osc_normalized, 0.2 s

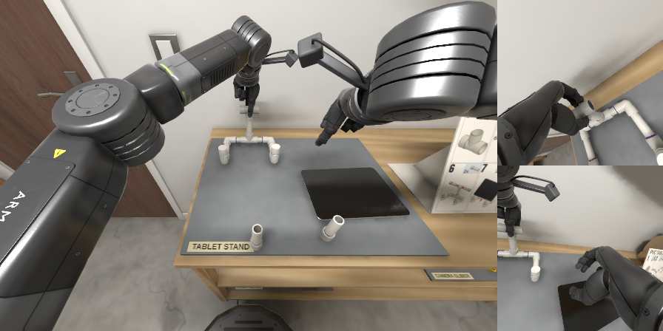R 480 -169 202, 30 12 -95, 83 -53 19, 39, tips 15 20 124, 23 74 125, 7 74 125, -10 40 66, -21 39 60. L 699 -6 143, -6 6 -100, -100 -2 6, 17, tips 15 -30 124, 24 -61 125, 6 -63 126, -10 -43 56, -22 -42 51. Base. Head 0 35. Camera 169 -1 409, 71 0 -71, 0 -100 0

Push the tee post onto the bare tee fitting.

[0.000, 0.000, 0.000, 0.000, 0.000, 0.000, 0.18, 0.000, 0.000, 0.000, 0.000, 0.000, 0.000, 0.000, 0.000, 0.000, 0.000, 0.000, 0.000, 0.000, 0.000, 0.000, -0.001, -0.005, 0.000, 0.000, 0.000, 0.000, 0.95, 0.000, 0.000, 0.000, 0.000, 0.000, 0.000, 0.000, 0.000, 0.000, 0.000, 0.000, 0.000, 0.000, 0.000, 0.000, 0.000, 0.000, 0.000, 0.000, 0.000]
